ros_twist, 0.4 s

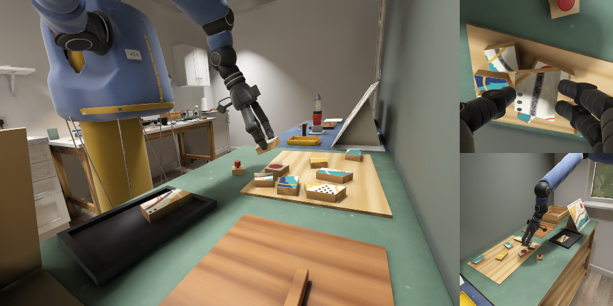R 753 -174 118, 41 4 -91, -14 99 -2, 52, tips 0 -38 176, 15 37 178, -15 36 178. Camera 929 -768 242, -43 87 -25, 90 42 -7

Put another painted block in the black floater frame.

twist: {linear: {x: -0.128, y: -0.237, z: 0.000}, angular: {x: -0.49, y: 0.06, z: 0.82}}
gripper: {position: 0.037}
thumb: {thumb_x: 0.000, thumb_y: 0.000, thumb_z: 0.000}
index: {index_x: 0.000, index_y: 0.000, index_z: 0.000}
middle: {middle_x: 0.000, middle_y: 0.000, middle_z: 0.000}
